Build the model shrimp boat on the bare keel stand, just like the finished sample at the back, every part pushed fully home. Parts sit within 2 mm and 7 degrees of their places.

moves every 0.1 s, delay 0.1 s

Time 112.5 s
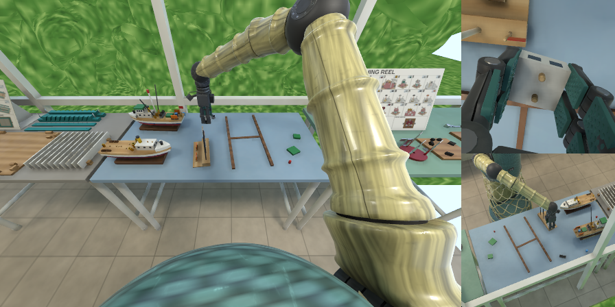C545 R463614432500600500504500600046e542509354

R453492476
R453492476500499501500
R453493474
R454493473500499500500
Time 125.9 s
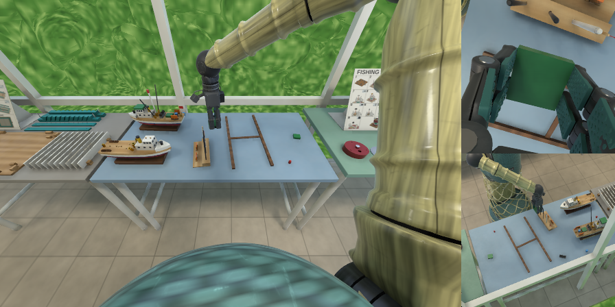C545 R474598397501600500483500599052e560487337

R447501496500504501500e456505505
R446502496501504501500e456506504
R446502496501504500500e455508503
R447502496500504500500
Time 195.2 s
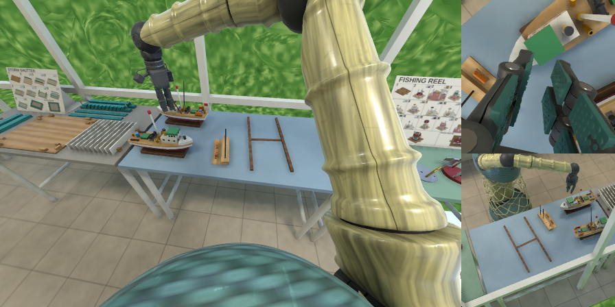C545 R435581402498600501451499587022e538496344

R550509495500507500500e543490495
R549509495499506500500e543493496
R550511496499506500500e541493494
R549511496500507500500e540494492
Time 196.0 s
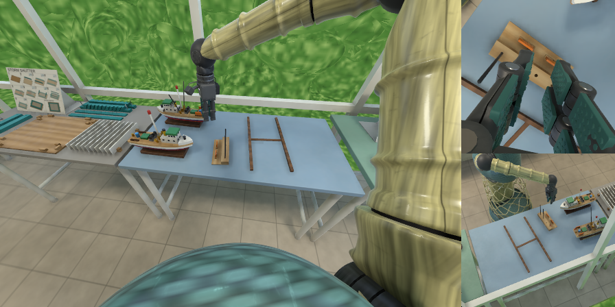C545 R479592398497600501470498595022e575490337

R530523497500504499500
R517523499500503500500
R506515500
hold
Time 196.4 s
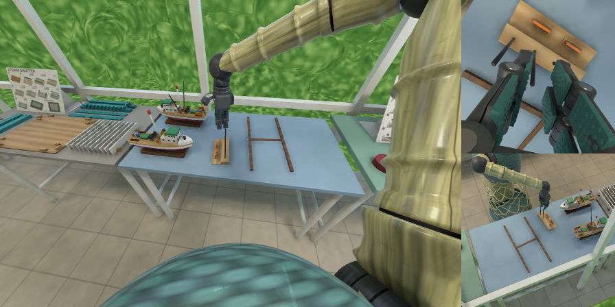C545 R489601397497600501474498597022e582492337

hold
hold
R500500500
hold
R500506500
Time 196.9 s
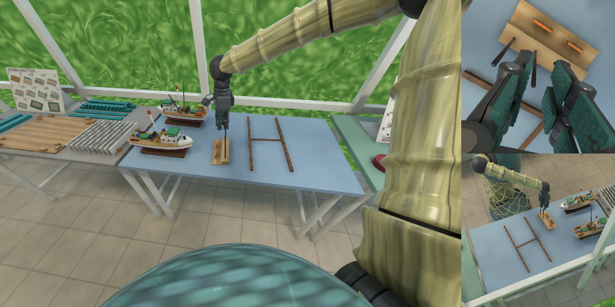C545 R488601397497600501474498597022e581492337

R499516500
R499526500
R500530500e495511511
R500531500e494513512
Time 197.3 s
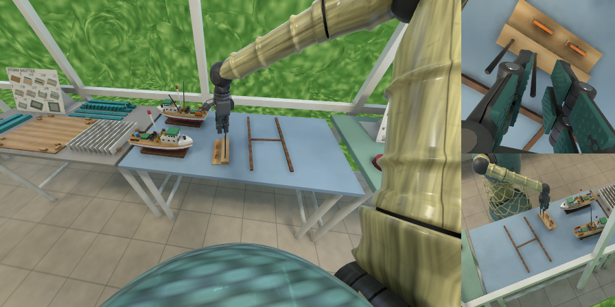C545 R488607397497600501474498597022e580494339

R500532500e493512511
R499528500e493511510
R499521500e494508507
R500512500e496504504
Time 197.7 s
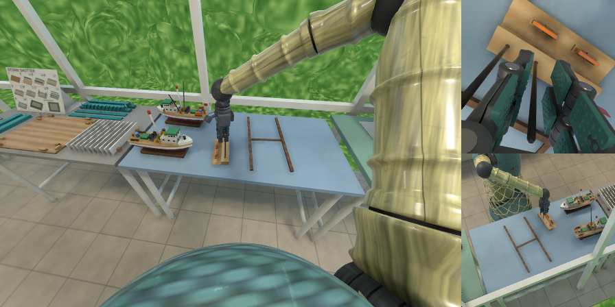C545 R488621397497600501474498597022e577499344

R500505499e499502502
hold
hold
R500499500500501500478
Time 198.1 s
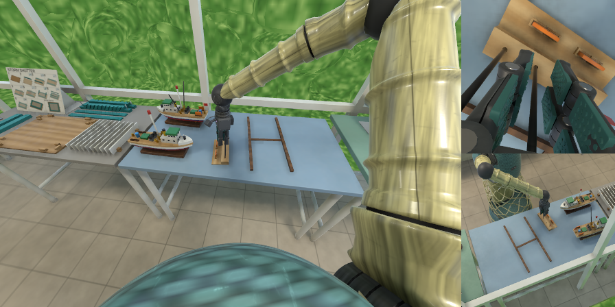C545 R488624397497600501474498597022e576500345

hold
hold
hold
hold
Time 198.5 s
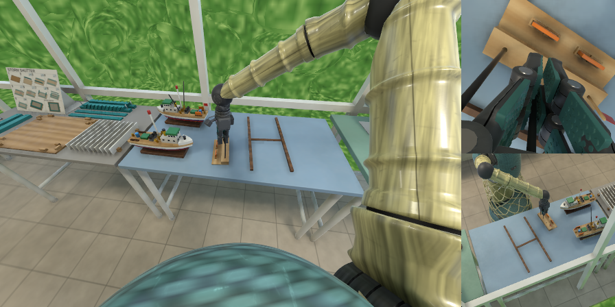C545 R488624397497600501475498597005e576500345

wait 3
R500484500
R500468500
R500459499500499500500e510486487
R500458498e510487487
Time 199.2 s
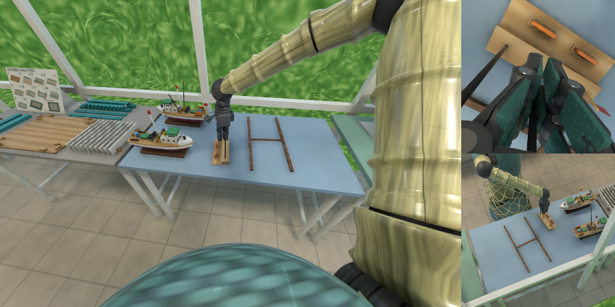C545 R488615398497600501475498597005e579496341

R499456499500499499500e508486486
R498454499e506486485
R498452499e505486485
R499454499
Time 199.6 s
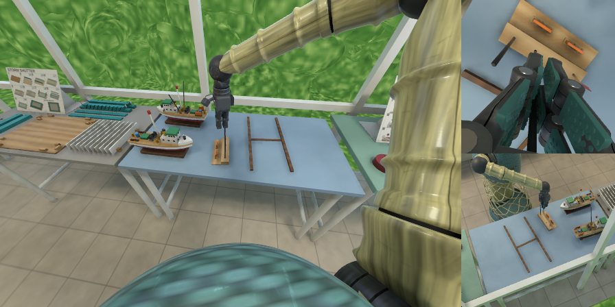C545 R488598397497600502473498596005e582491336

R499459500
R499468499
R499482499
hold
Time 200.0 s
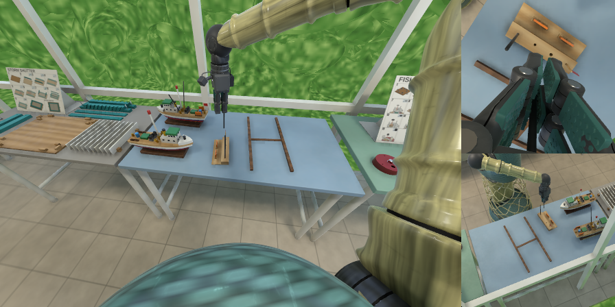C545 R488580397498600502473498596005e583485330

hold
hold
B500500501
B500500509
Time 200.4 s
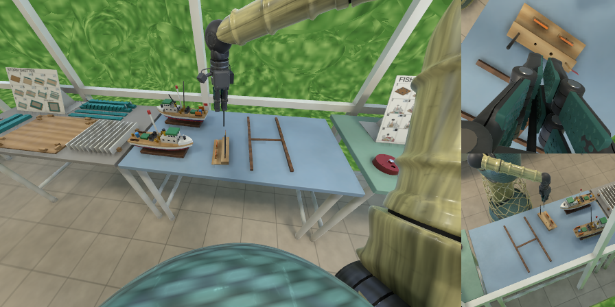C545 R488578397498600501473498596005e583485330

B500500525
R497500500 B500500541
B500500554
B500500562
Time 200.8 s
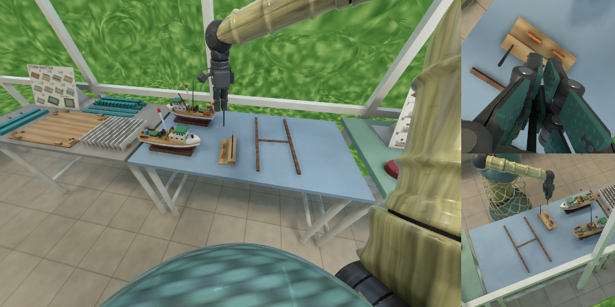C545 R487578397497600501473498596005e580485332

R499500500 B500500564
B500500561
B500500553
B500500541
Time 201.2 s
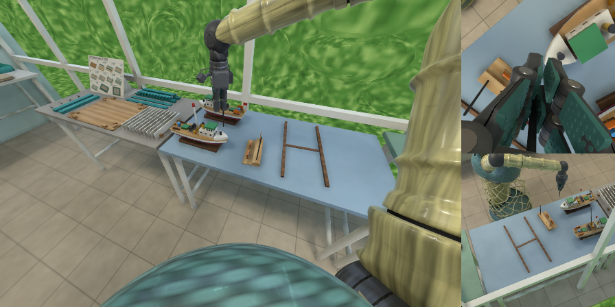C545 R487578397498600501473498596005e580485331

R501499499 B500500525
R502499499
R503499500
hold
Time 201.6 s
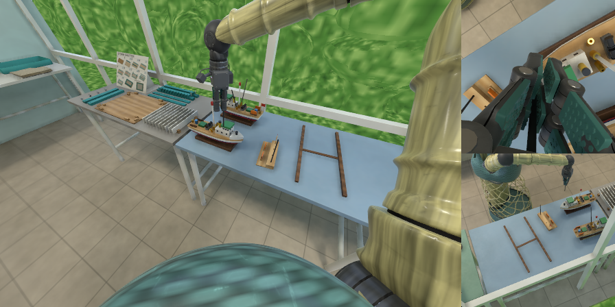C545 R488578397498600502473498596005e583485330

hold
hold
hold
hold
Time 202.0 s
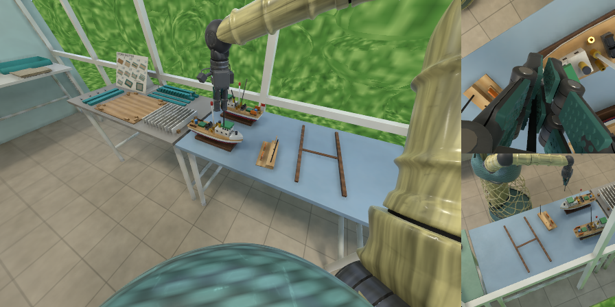C545 R488578397498600501473498596005e583485330

R500484500
R502470501
R511471510498499501500
R520483523495499502500
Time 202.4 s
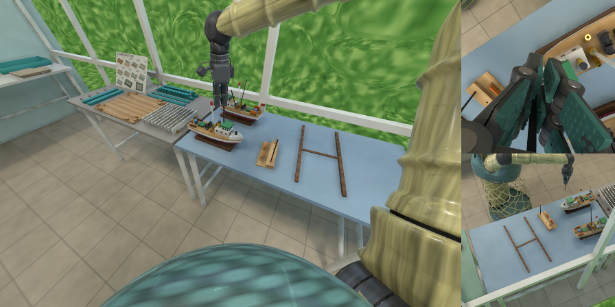C545 R488572397498600502473498596005e584483327

R522500537492499503500
R519512544491499504500e504531529
R511519546492500504500e496535533
R504522545492500504500e487535533
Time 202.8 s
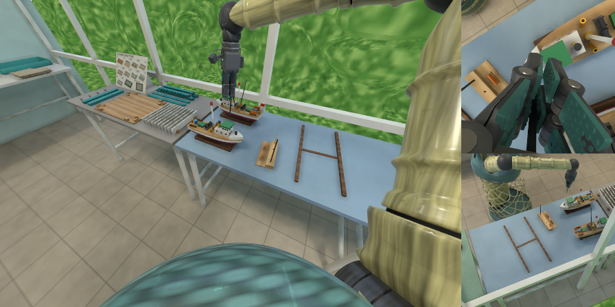C545 R498570414492599489472508596005e586496339

R498524544492500504500e479536534
R493525544492500504500e473539534
R487526542492500504500
R481527538492500504500
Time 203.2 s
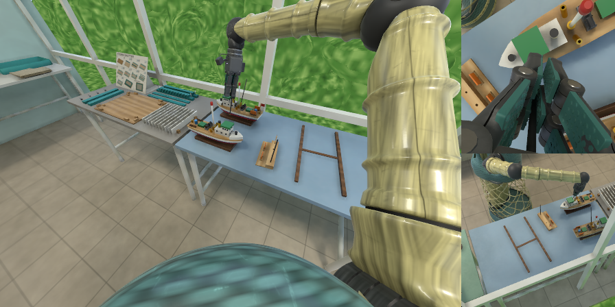C545 R496580434486596476471519594005e574513354

R473529532493500503500
R469530524494499503500
R473528512495499503500
R481523501497500502500
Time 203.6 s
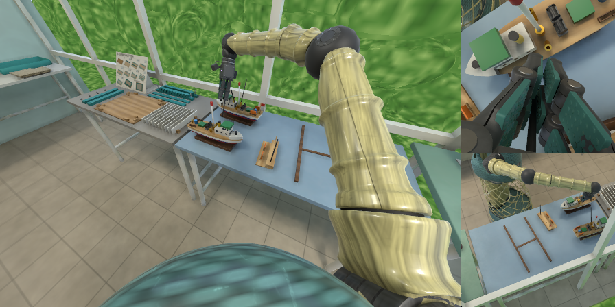C545 R487591446482592466469528591005e559527363

R490512497
R495503498
R498500499
hold
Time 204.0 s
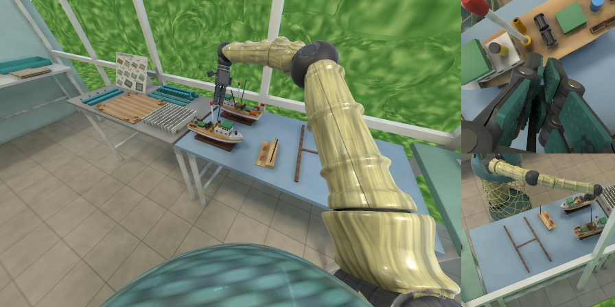C545 R481598446480591463468530590005e555532365

hold
R501502499499500500500
R500505497
R499507497
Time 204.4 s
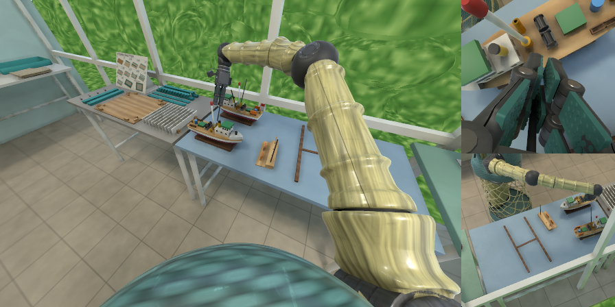C545 R482599446480590462468530590005e555533365

R499507497
hold
R499501499
hold
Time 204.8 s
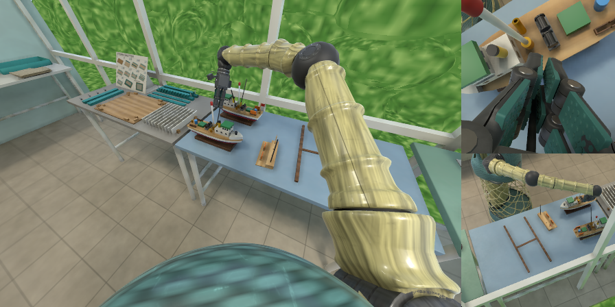C545 R481601445480590462468530590005e555533365

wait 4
R499500499
hold
hold
hold
R498505497
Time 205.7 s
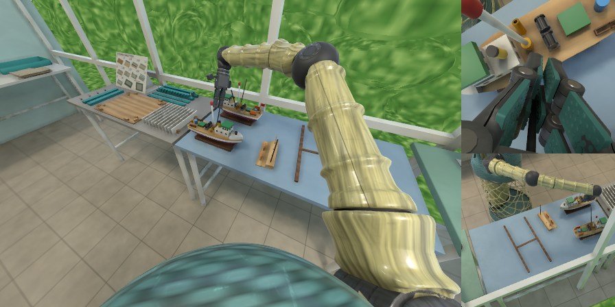C545 R481601445480590462468530590005e555533365

R497511495
R497511495
R498507497
hold
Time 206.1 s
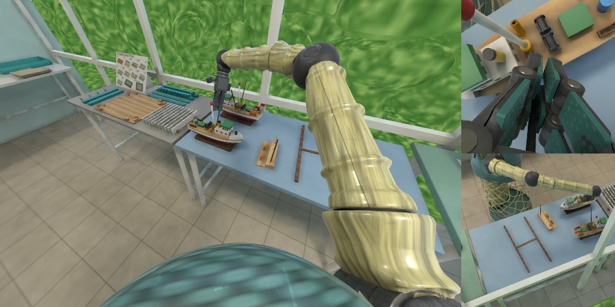C545 R480605443480590462468530590005e556533365

hold
hold
R500500500500501500510
R500500500500500500509
hold
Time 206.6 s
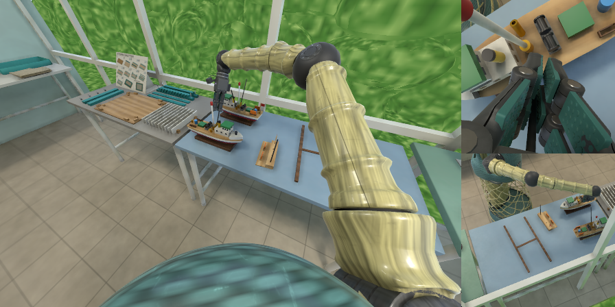C545 R480605443480591463469530590010e556533365

hold
R500496501
R504480507e497500501
R508463515
